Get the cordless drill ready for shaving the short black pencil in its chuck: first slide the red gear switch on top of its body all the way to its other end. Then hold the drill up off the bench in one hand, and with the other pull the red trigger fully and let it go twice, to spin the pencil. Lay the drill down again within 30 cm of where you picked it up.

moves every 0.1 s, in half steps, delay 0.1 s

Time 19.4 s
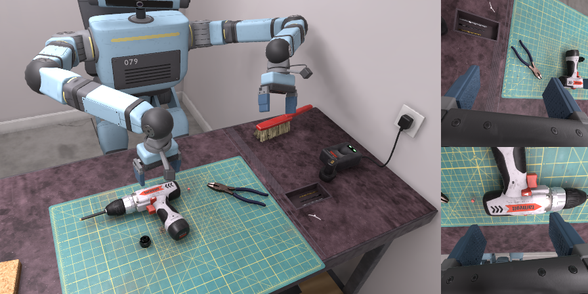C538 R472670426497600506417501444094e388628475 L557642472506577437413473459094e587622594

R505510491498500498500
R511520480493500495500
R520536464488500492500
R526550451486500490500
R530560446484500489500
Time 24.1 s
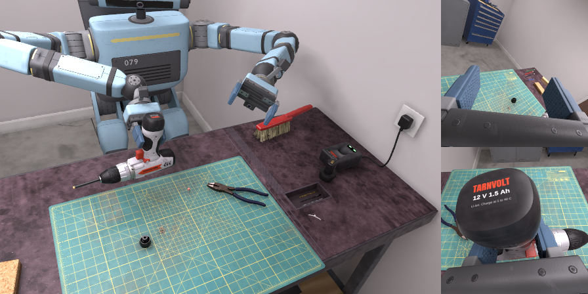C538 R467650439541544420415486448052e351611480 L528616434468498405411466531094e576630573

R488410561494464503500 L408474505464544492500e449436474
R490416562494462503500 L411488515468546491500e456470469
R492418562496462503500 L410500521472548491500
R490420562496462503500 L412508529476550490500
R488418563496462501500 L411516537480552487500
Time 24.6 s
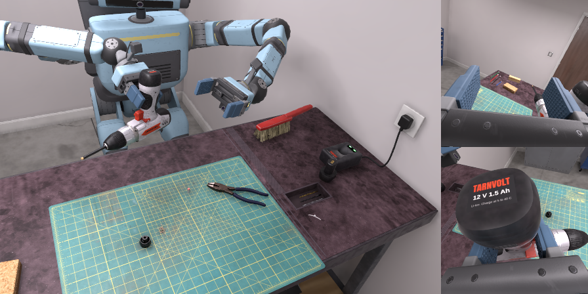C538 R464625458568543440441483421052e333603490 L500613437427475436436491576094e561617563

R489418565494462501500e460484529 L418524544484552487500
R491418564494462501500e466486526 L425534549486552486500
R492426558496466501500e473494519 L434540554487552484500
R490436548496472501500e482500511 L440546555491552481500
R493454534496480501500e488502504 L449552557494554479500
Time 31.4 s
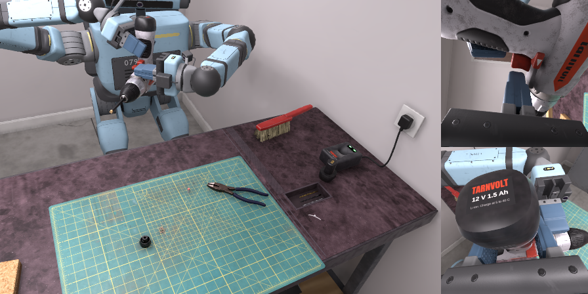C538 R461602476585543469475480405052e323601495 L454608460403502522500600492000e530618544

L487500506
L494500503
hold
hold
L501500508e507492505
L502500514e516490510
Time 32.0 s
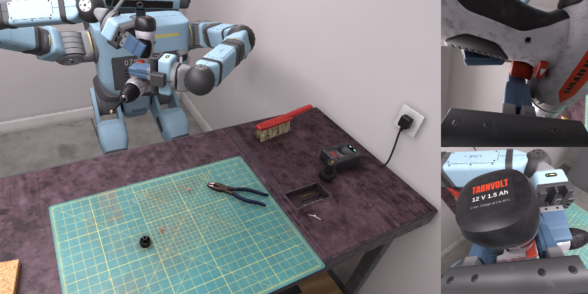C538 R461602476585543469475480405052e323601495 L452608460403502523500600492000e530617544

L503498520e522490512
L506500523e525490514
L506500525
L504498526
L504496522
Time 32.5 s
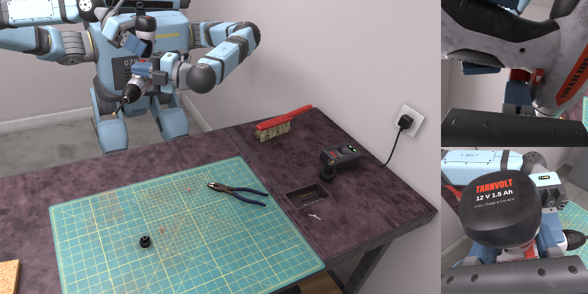C538 R461602477586542470476481405053e323601495 L453609464402502522501600492000e536615548

L503494518
hold
hold
L502494510
hold
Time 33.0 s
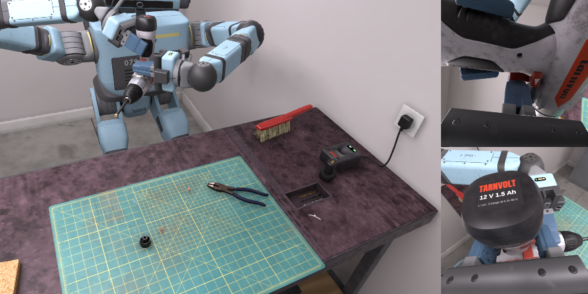C538 R461602478586542471477482404053e323601495 L454610466402503521501600492000e537615548

hold
hold
hold
hold
hold
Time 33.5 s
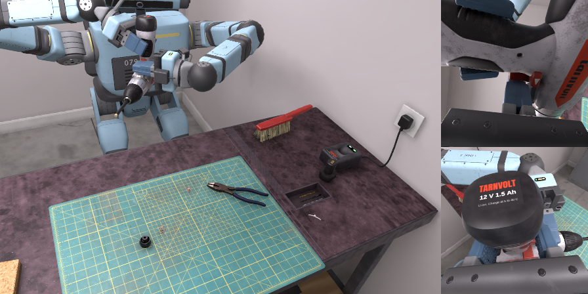C538 R461602478586542471477482404053e323601495 L454610466402503521501600492000e537615548

hold
hold
hold
hold
L500494502
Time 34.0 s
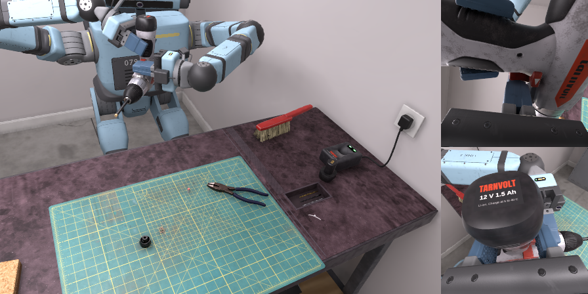C538 R461602478586542471477482404053e323601495 L454610466402503521501600492000e537615548

L497494494
L495494485500502502500
L495494481
L495494483
L496498487
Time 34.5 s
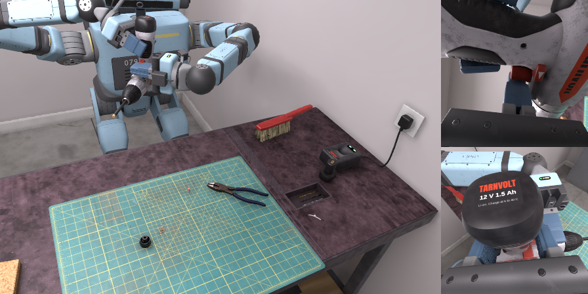C538 R461602476585543469475480405053e323601495 L453609462403502522500600492000e531617545

L497500494
hold
L504498510
L503500518
L506500525
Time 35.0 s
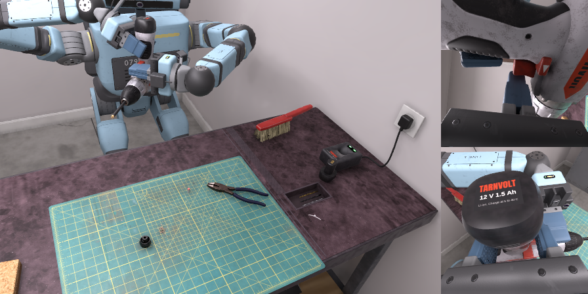C538 R461602476585543469475480405053e323601495 L453609461403502522500600492000e532617545

L507500529
L506500525
L503500520
L500500514
hold
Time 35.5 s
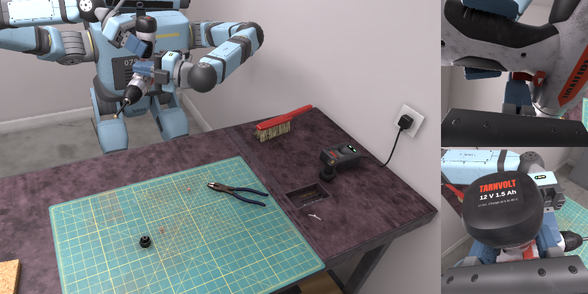C538 R461602478586543471477482404053e323601495 L454609466402502521500600492000e537616548

L500498510
hold
hold
hold
hold
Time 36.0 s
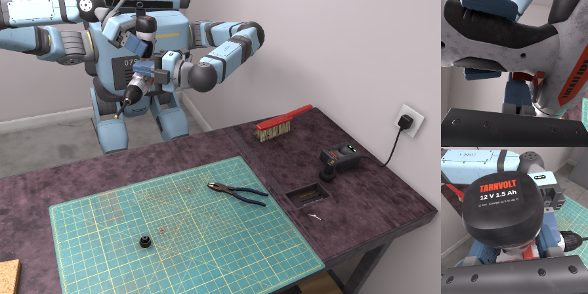C538 R461602478586543471477482404053e323601495 L454609466402502521500600492000e538616548

hold
hold
hold
hold
hold
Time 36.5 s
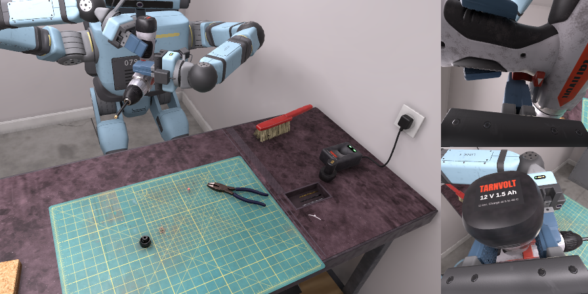C538 R461602478586543471477482404053e323601495 L454609466402502521500600492000e538616548

hold
hold
hold
L498498498
L493496485
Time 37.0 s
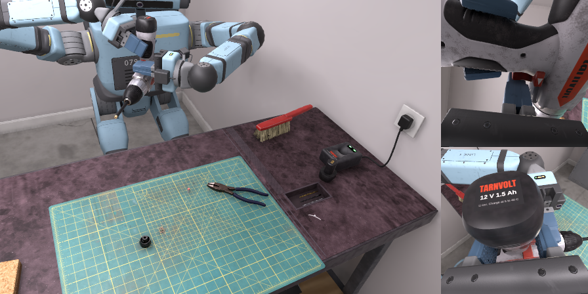C538 R461602478586543471477482404053e323601495 L454609466402502521500600492000e537616548

L491496473
L493496471
L508496476
L528496485e487502494
L555496489
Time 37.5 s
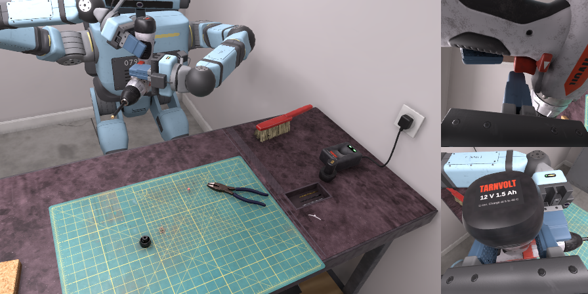C538 R461602476585543469475480405053e323601495 L454609459403502522500600492000e529619544

R500496502 L573498490500500500540
R501504494500504502500 L585500498500500500540
R504514485501508504500 L585498510500500500540
R506528473503516508500 L583496525500500500540
R507542460506524513500e526480498 L581498533500500500540e564488534
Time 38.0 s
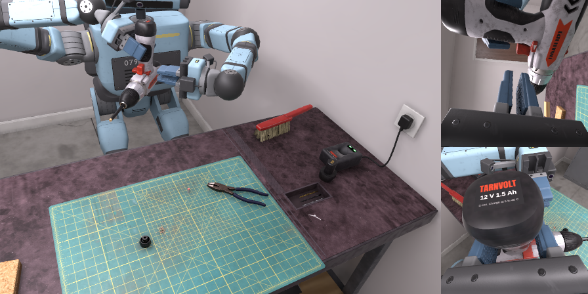C538 R461605474582545466472481406053e325600495 L475608459403502522500600492031e539620547

R508550452509528515500e536476498 L579498537498500500540e563486538
R509554448511530516500e542480495 L578498540498500500534e563490538
R509558448511530516500e547482492 L575500538
R509556448509530517500e551484491 L571500535
R507558446509530519500e555486489 L553498528
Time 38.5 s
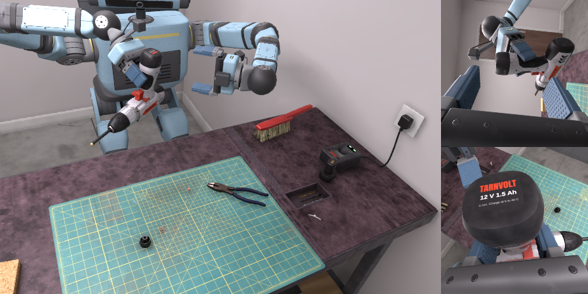C538 R464619461565559453451485414053e334596493 L495608467402501522500600491094e553618556

R507556448511530518500e559488488 L531498517
R507556448511532516500e563490489 L512498508
R507556448509532517500e567496489 L503500504
R508554450509530519500e569500486
R508554452511530518500e571504486 L500498502
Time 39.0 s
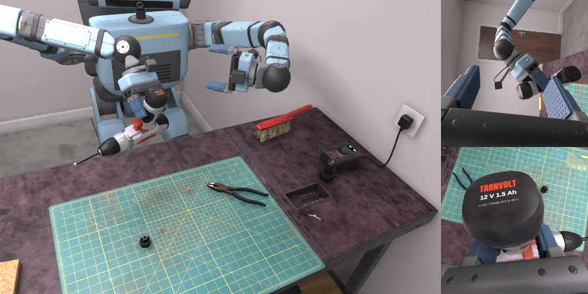C538 R467637446539574444430484430053e351594490 L503609472402502522500600491094e558618561

R508558452513528518500e575510485
R508564452515526520500e576518483
R509570458520522521500e578530479
R510578464524516522500e575544475
R511582470526508522500e567554475
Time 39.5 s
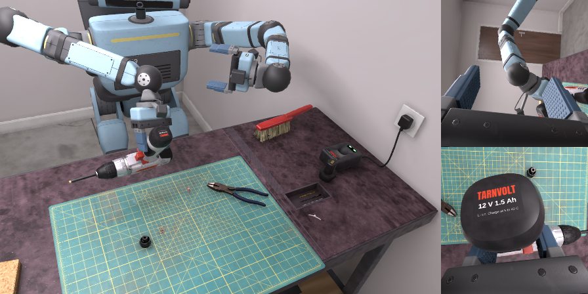C538 R470658431508587452417479448053e374602483 L503608472402502522500600491094e558618561

R510582476530502519500e563560475
R516570473525500514500e559560480
R519554466518498511500e559554486
R518540464513496506500e549548490
R515538467511496502500e541546491
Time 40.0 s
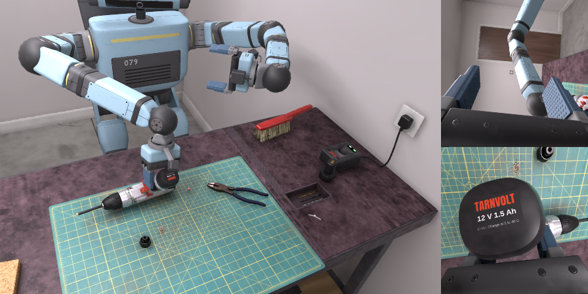C538 R474678422495596474420481444053e390618478 L503608472402502522500600491094e558618560

R513542469510496498500e535548490
R513542471510494496500e531548491
R512546478508494497500e527546493
R511550482508496497500e526544496
R509546482505498493500e517540493
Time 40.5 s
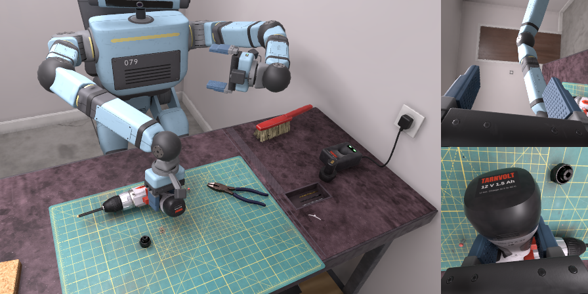C538 R478688414498599483422488438053e396629477 L503608472402502522500600491094e558618561

R506542487504498489500e503534491
R503530493503498491500e499522494
R502516498503500491500e497514494
R500506500e495506495
Re498502498
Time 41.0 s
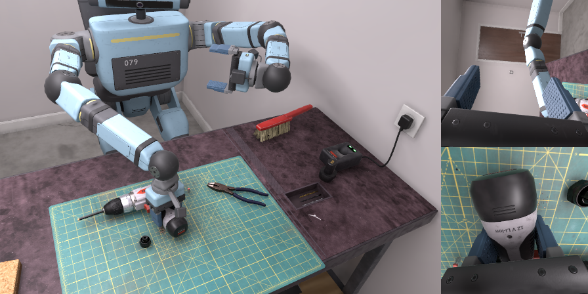C538 R480698411504599488423496437053e398637476 L503608472402502522500600491094e558618560

Le500496498
hold
hold
hold
hold
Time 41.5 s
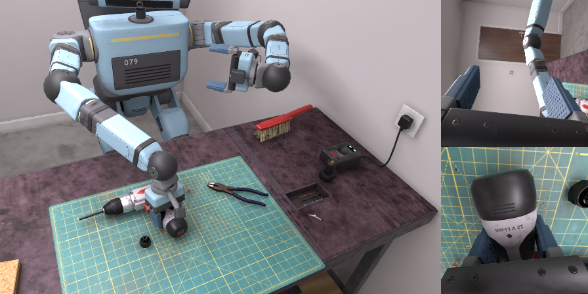C538 R479698411505599488423496437052e398636476 L503608472403502522500600491094e558618560

L500500500
L500500500
hold
hold
hold
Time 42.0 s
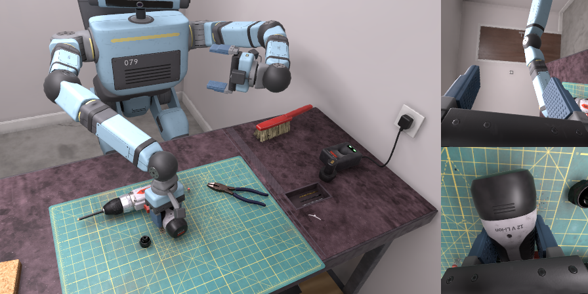C538 R479698411505599488423496437052e398636476 L503609471402502522500600491094e558618560

R500494500498500500500
hold
hold
hold
R500502500502500500526
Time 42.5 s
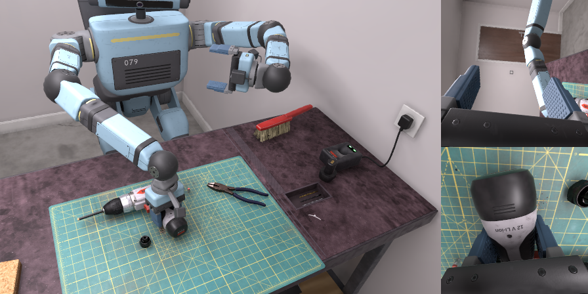C538 R480698411505599487422496437052e398636476 L503609471402502522500600491094e558618560

hold
hold
L500500500
hold
hold
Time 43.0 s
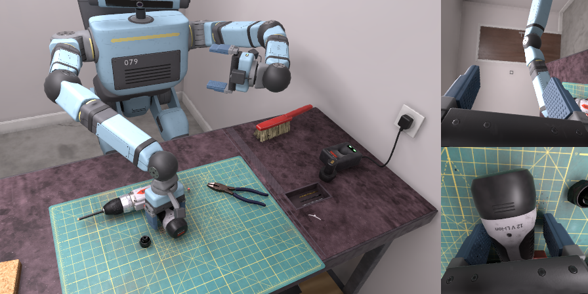C538 R480698411505599488422496437078e398636476 L503609472402502522500600491094e558618560

hold
R500494502
R500482502502500498500
R498460502504500499500
R495438507
R490424522507500505500
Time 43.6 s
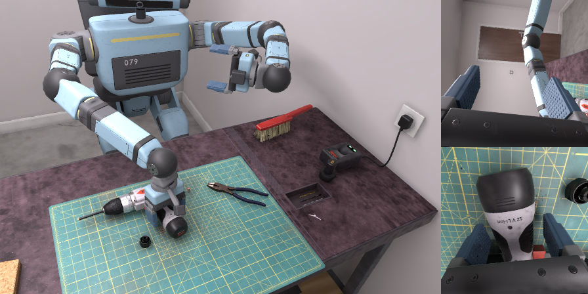C538 R479692411505599490422498437078e397633476 L503609471402502522500600491094e558618560

R478422538512500508516
R472430551514500512500
R469438558516500513500
R474452549514500512500
R481470534510500509500e487472506
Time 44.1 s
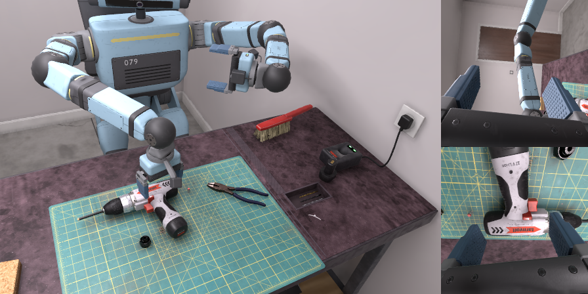C538 R473673423496600501423498437094e390621478 L503609472402502522500600491094e558618560

R490486516507500505500
R497496505
R500500500
hold
hold
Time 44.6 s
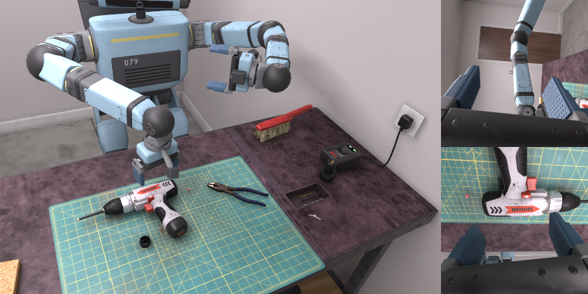C538 R471670427493600505423498437094e390619478 L503609471402502522500600491094e558618560

hold
hold
hold
hold
hold
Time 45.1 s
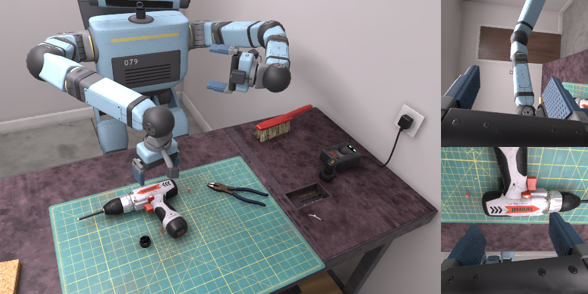C538 R471670427493600505423498437094e390619478 L503609472402502522500600491094e558618560

hold
hold
hold
hold
hold
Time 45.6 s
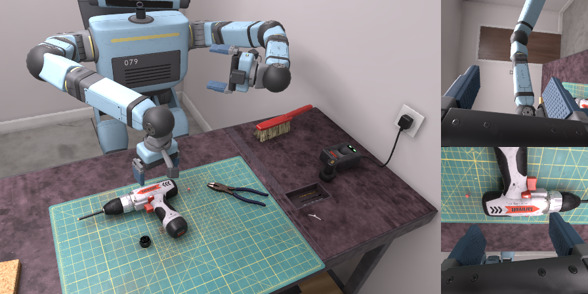C538 R471670427493600505423498437094e390619478 L503608472402502522500600491094e558618560

done
